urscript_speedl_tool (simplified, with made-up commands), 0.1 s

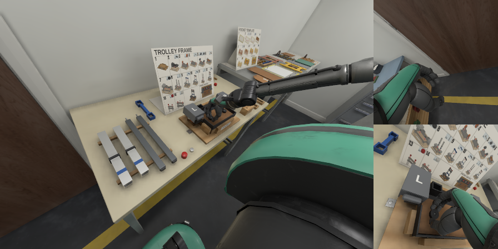R 181 372 452, -1 100 0, -39 0 92, 20, tips 13 31 123, 25 63 124, 6 68 125, -10 42 56, -22 42 51. L -565 270 -199, 1 100 0, 92 0 -38, 31, tips 15 -24 125, 24 -70 125, 6 -70 125, -10 -40 66, -21 -39 60. Base. Head -42 34. Camera 1199, 11 69 71, 99 -16 0

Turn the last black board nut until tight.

right: speedl(in_tool([0.000, 0.000, 0.000, 0.00, 0.00, 0.00]), a=5)
right: rq_move(191)
right: set_thumb([0.001, -0.026, 0.001])
right: set_index([0.002, 0.019, 0.001])
right: set_middle([-0.001, 0.015, 0.000])
right: set_ring([0.000, 0.000, 0.000])
right: set_little([0.000, 0.000, 0.000])
left: speedl(in_tool([0.000, 0.000, 0.000, 0.00, 0.00, 0.00]), a=5)
left: rq_move(173)
left: set_thumb([0.000, 0.000, 0.000])
left: set_index([0.000, 0.000, 0.000])
left: set_middle([0.000, 0.000, 0.000])
left: set_ring([0.000, 0.000, 0.000])
left: set_little([0.000, 0.000, 0.000])
set_base([0.000, 0.000, 0.00])
set_head([0.00, 0.00])
